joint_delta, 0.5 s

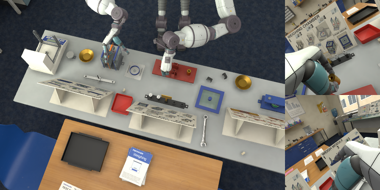R joints 100 75 -76 127 -155 71 -34, 751 -368 324, 74 35 -58, 43 -90 0, 83, tips 21 -14 152, 22 125 154, 8 55 93. L joints 84 20 -62 102 29 -91 58, 762 -66 136, 0 0 -100, -100 8 0, 9, tips 22 -38 152, 24 -79 154, 9 -56 78. Torso joints 443. Base. Camera 1587 -79 1933, -34 -7 -94, -4 100 -6

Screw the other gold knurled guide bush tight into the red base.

R500499500500500502500499t500500500i500504498m500500500 L446453459560397349689491t503483495i503517495m500500500 B500500500
